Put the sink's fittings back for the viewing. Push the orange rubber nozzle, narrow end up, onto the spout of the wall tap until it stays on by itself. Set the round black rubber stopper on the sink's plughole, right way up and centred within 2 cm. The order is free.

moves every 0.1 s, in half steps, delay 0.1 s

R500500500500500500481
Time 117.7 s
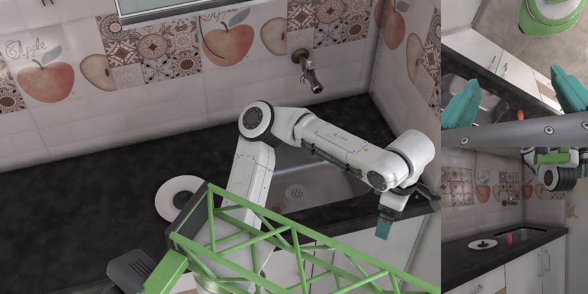C550 R578768419500600500448500415094e509733464

R490510510498498498500
R474524526496496494500
R455542545494494488500
R439556559492492482500
R429564567490490480500e371594542
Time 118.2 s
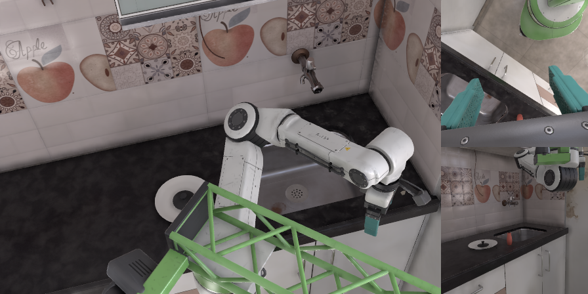C550 R572775426506600497450500413084e500738469

R427566571490488480500e366602528
R427566569492488480500e364608512
R425566569492488480500
R423564569490490480500
R423564567490490480500
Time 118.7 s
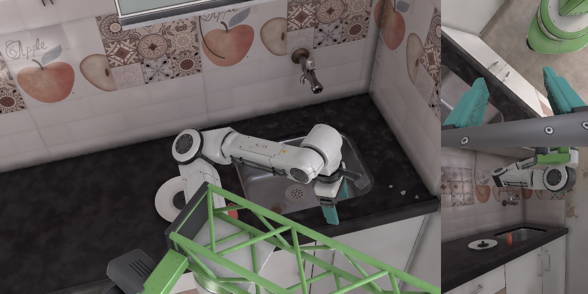C550 R552792445526596490460501408075e464765474

R421564565492488480500
R421562565494488478500e389624426
R419560563494488478500e405624413
R417560561492488476500e416616401
R413560559494486476500e430606393
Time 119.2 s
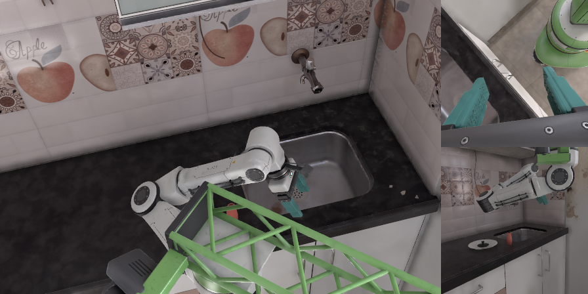C550 R531809462546588486469501405075e433797458

R411558557494486476500
R411556555494486476500
R409556553496486476500
R405554551496486474500
R403550547496486474500
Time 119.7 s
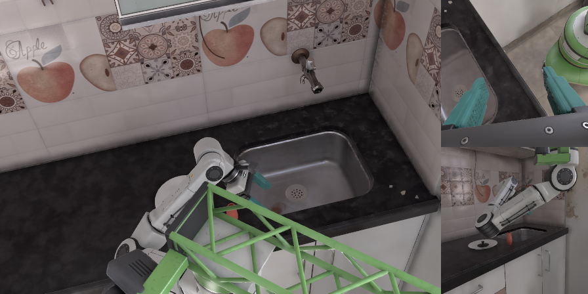C550 R507824476566574488482501402075e420822430

R401550546496486474500e505552428
R399548544498486472500e511546440
R401550540498486472500
R401554536498486472500
R420560529500488476500
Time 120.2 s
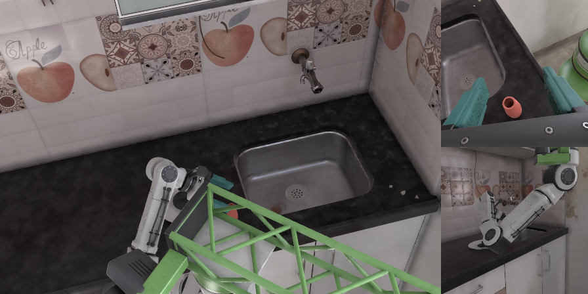C550 R481837488584553496495500400075e421835411

R448566523500490482500
R480572514500494490500
R502574510500496496500
R514568506500498498500
R518558502
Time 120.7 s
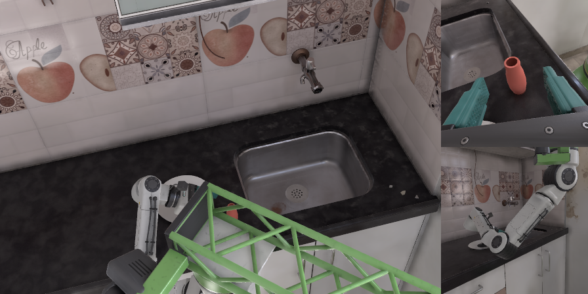C550 R473856493591542501501500400075e426842407

R514538500
R508516500
hold
hold
hold
R500500500
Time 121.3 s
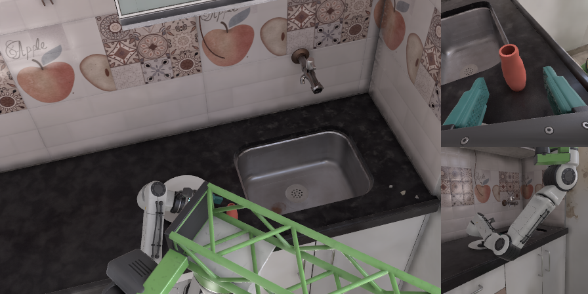C550 R475862493591542501501500400075e429845406

hold
R510508500
R524520502500500500460
R536526503500500500460
R540526503500500500460
R540522501500500500460
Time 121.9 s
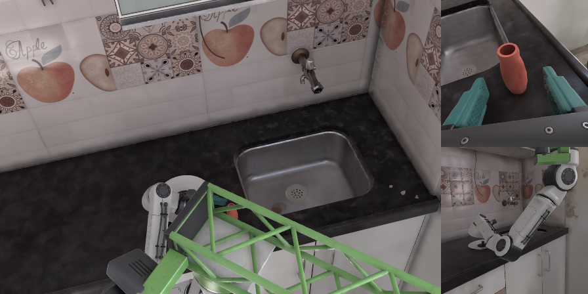C550 R479866493591542501501500400072e432847407

R538518499500500500460
R528512500500500500465
hold
hold
hold
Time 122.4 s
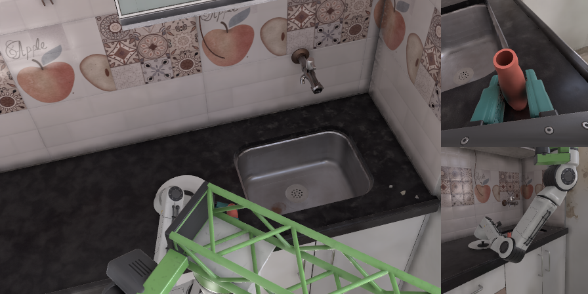C550 R487870493591542501501500400028e435849406

hold
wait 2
R504472504
R508444510e492490512
R520426524500496502500
R535428539498492502500
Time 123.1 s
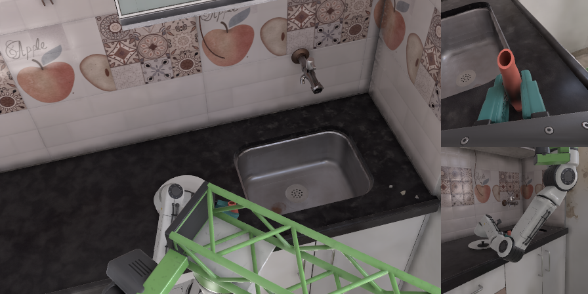C550 R488864494591542501501500400021e434848408

R555446565496486502500
R569468585494480500500
R579482595494476500500
R582490599494474502500
R582494599494474502500
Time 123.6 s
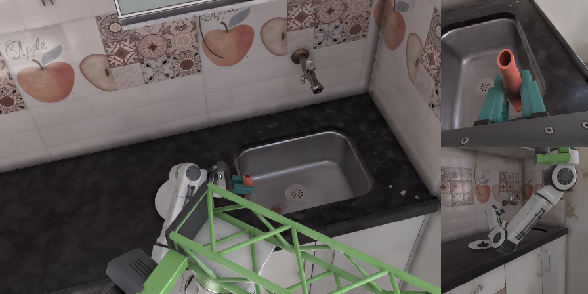C550 R502852512589544511515496401021e435842422

R582494599494476500500
R580496599494476500500e547478573
R580496601494474502500e553476571
R580496599494474502500
R580496599494474500500
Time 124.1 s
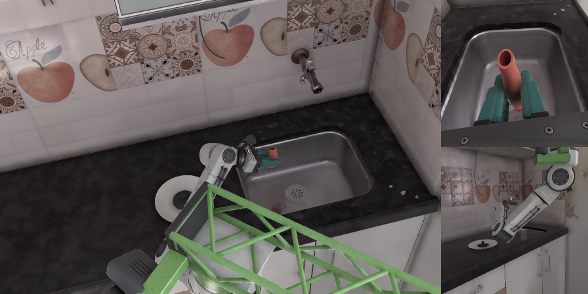C550 R524851538584546527535490407021e446836441

R580498599494474500500
R580500599494474500500
R578498601494474500500
R575498597494474500500
R565490585494478500500
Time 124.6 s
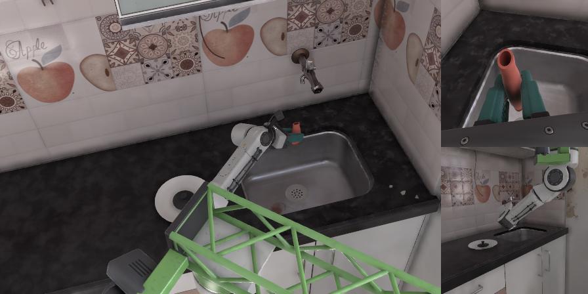C550 R545850563577548541554484417021e465824460

R553482571496484500500
R537474557498488500500
R529470544
R521466534500496500500
R516466526
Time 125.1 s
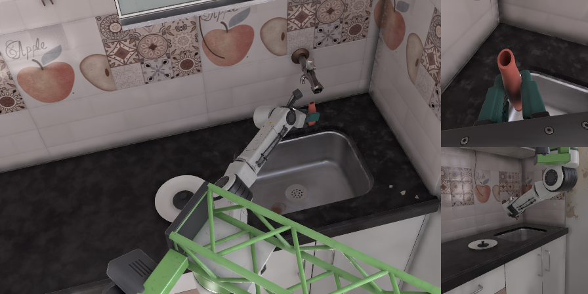C550 R558844580572550549564481425021e487807471

R508478514
R502492506
hold
hold
hold
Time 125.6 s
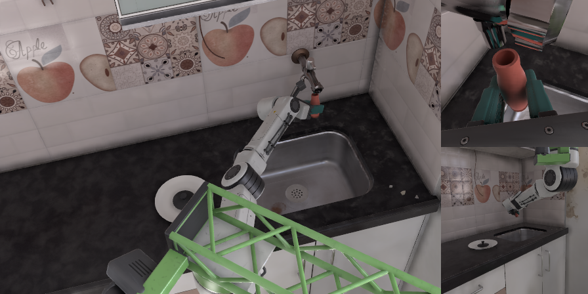C550 R561840584571549549564481426032e494800473

R496494500500498500490
R494490502500498500490
R496488502500500498490
R498486502
R498486502
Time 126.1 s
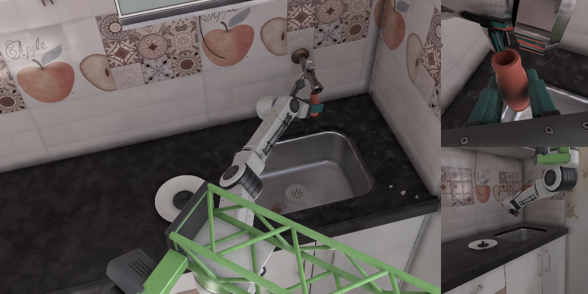C550 R560838584571549550565481426035e493800473

R498488502
R500488502
R500488502
R500488502
R500490502
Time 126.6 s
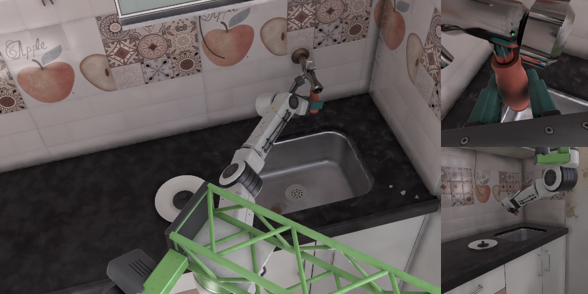C550 R560835585572549550565481426036e493798474

R500488502
R500486502500500500500
R500486502
hold
hold
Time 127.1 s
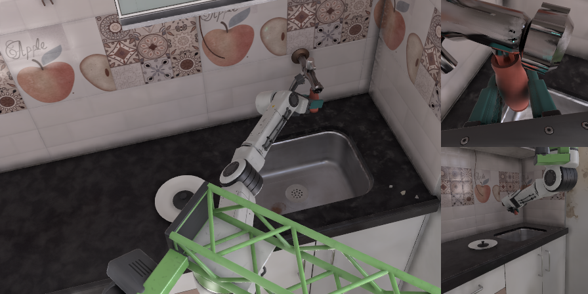C550 R559834585571550549565480426036e493797474

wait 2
R500490502
R500486502
R500482504
R500476504
R500472506
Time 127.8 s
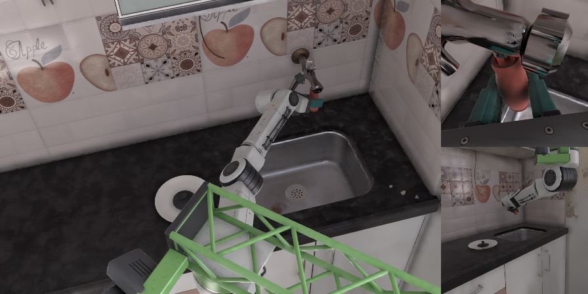C550 R559833585571550549565480426036e493797474

R500470506
R500466508
R500462508
hold
R500476504
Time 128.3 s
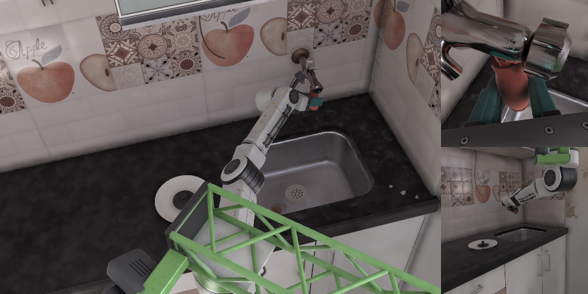C550 R559832586571551549565480426036e494795474

R500482504
R500488502
R500492500
R502498500
R502502498
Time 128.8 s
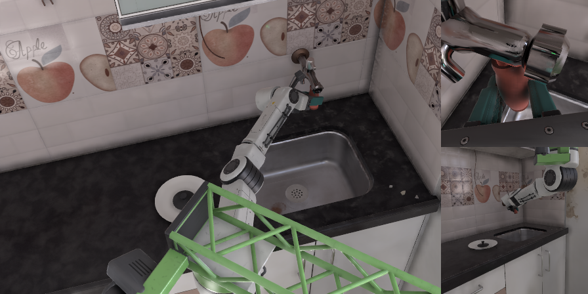C550 R559831586571550549565480426036e493795474

R502506498
R502508496
hold
R502510496
hold
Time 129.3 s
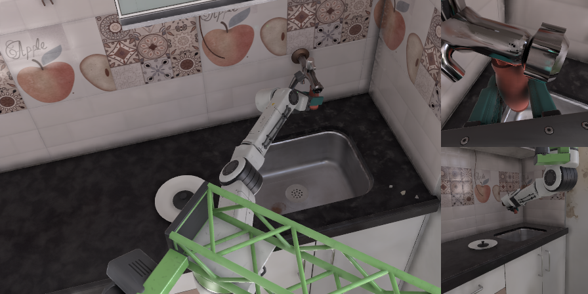C550 R559831586571549550565481426036e493796474

hold
R500500500500500500500
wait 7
R500500500500500500523
hold
hold
hold
hold
hold
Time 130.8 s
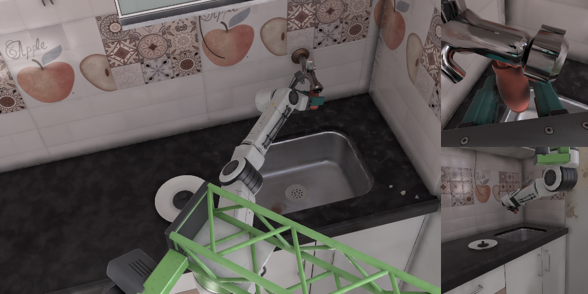C550 R559831586571549550565481426050e493796474

hold
hold
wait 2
R482504482
R461508463498500502500
R439510447
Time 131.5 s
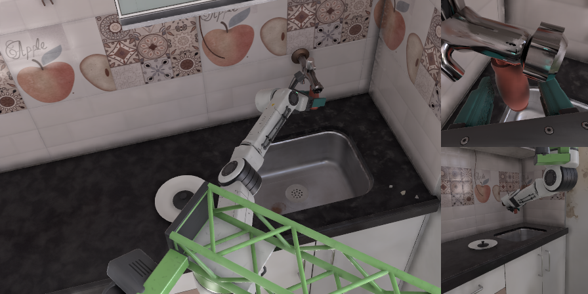C550 R558831585571549550565481426059e489799474

R433502439498502500500
R421504435496504504500
R411508435494504510500
R401512436492506514500
R393516434488508518500e419520459
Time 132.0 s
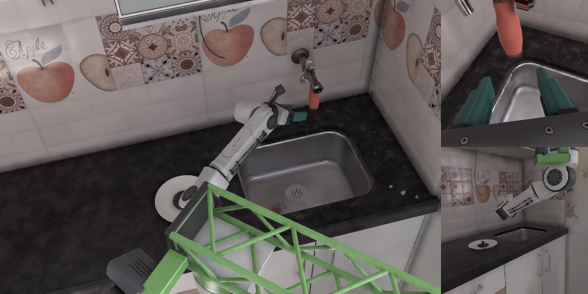C550 R539833570570553548565482426059e461813465

R389518434486508522500e423510461
R387518434486508524500
R385516436488508524500
R385516434488508524500
R385516434486508524500
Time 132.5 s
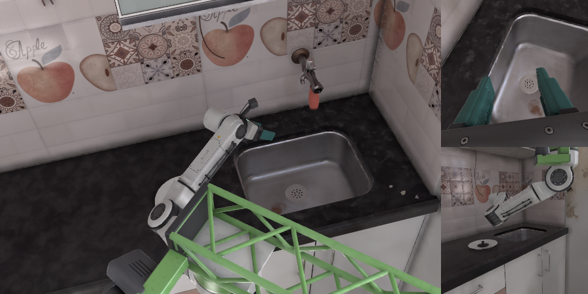C550 R511837553561570538564487424059e440816454

R385514434486508524500
R385512436488508524500
R385512434488508524500
R383512434488508524500e449484455
R383510434488508524500e451482453
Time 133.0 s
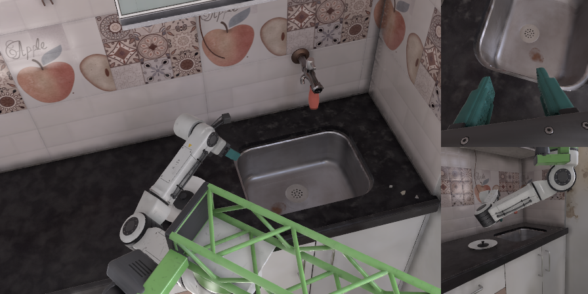C550 R481841535546584528561492421059e423812442

R383508436488508526500e453478455
R383508436488508526500
R391516438490508524500
R399528444490508522500
R427546459492506516500
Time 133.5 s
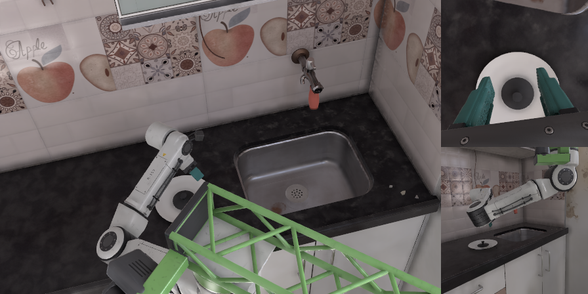C550 R451844519528594517557498418059e410808428

R456560477494504510500
R482564490
R496556498500500502500
R502536500e510524498
R502514502
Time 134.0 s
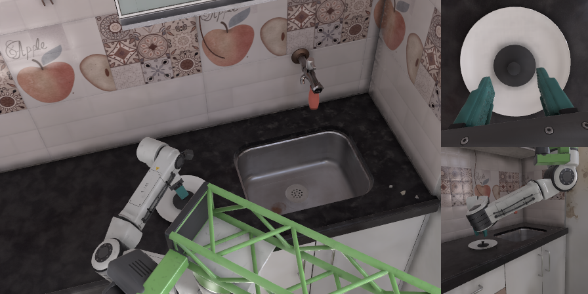C550 R441858513521597513554500416059e409812422

hold
hold
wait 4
R502498500
hold
hold
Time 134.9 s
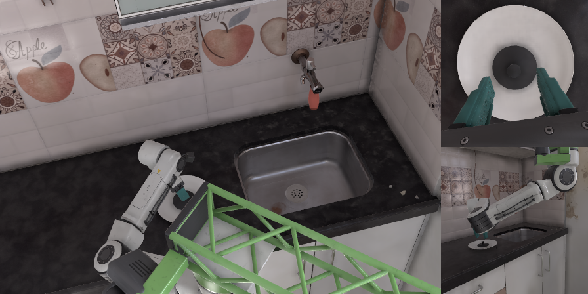C550 R441860513520597513554500416059e410813422

hold
R502516504
R506532506500500500460
R508538506500500500460
R506534506500500502460
R506532504
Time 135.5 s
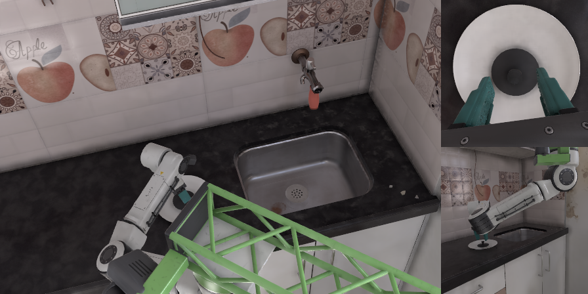C550 R442865514520597513554500416059e411815423

R506528504500500500460
R504518502
hold
hold
hold
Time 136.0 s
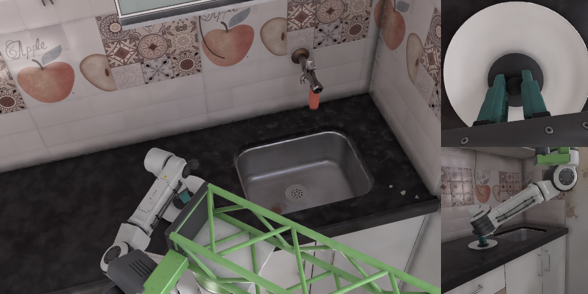C550 R443871515520597513554500416021e413818423

hold
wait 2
R500498500500500500495
hold
R502494500
R506472502
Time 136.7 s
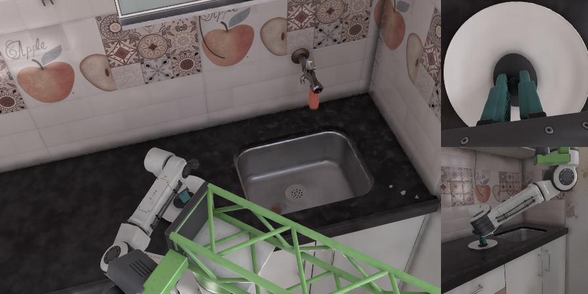C550 R443871515520597513554500416016e413818423

R514446506
R534430513
R558432521500504500500
R587454533500506500500e527482558
R607478540500506500500e545494567
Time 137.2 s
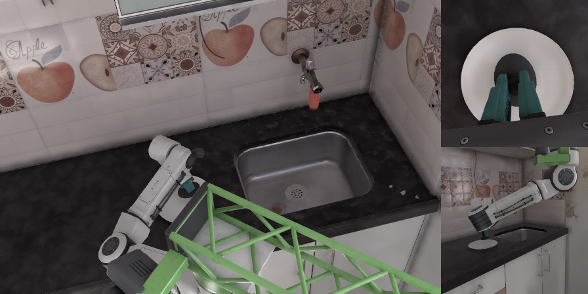C550 R450858518520597513554500416016e412812429

R617496544500506500500
R617502544500508500500
R619506544500508500500
R619504546500506500500
R617504544502506500500
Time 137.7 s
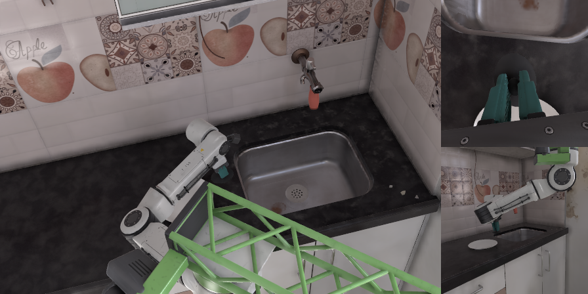C550 R480856529521597511548500412016e427809447

R617506544502508498500
R619508544502508498500
R619508546500508500500e601490556
R617508544500506500500
R617510544502506500500
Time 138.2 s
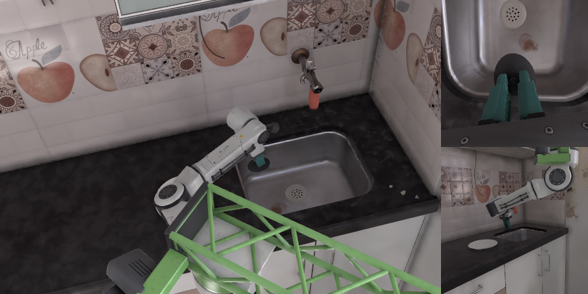C550 R511858541522597509542499409016e450806464

R617512544502508500500
R613520544502508500500
R595544537502506500500
R568566527
R536570515
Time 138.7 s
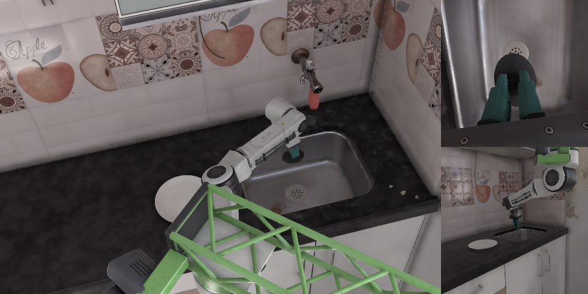C550 R540864551522597508536499407016e482801473

R512558506
R498536502
hold
hold
hold
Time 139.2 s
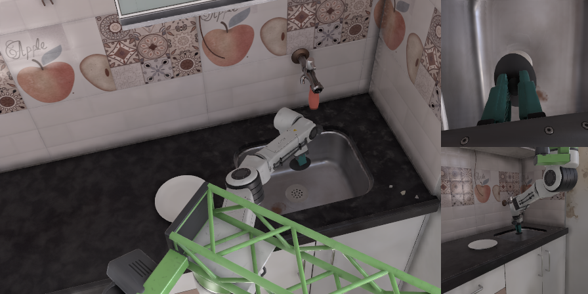C550 R545876553522597509536500407016e495803472

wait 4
R498502500
R498512500e502512500
R500524498e502526500
R502536498e504536500
R502546500e508540498
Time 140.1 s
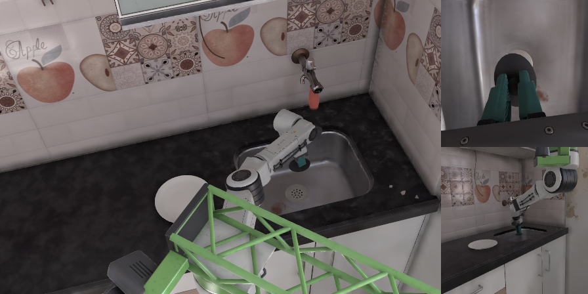C550 R544879553522597509536500407016e495806472

R500546500e506540500
R500540500e502538500
R498534502e498536502
R500540500e502540500
R500536500e500540500
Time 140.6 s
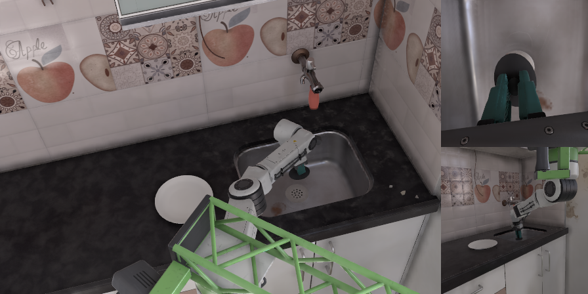C550 R544890553522597509536500407016e497816471

R500536500e500538500
R500536500e498538502
R500540500e500540500
R500540500e500540500
R500536500e498540500
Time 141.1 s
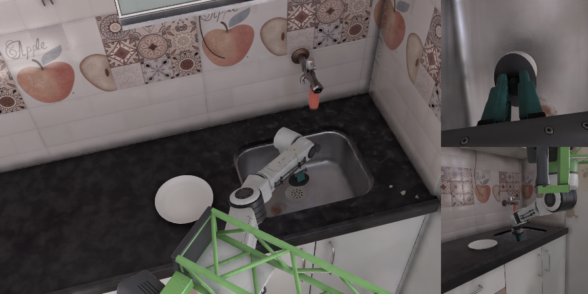C550 R544901553522597509536500407016e497826471

R500538500e498540500
R500538500e500540500
R500540500e500540500
R500538498e500540500
R500534500e498536500
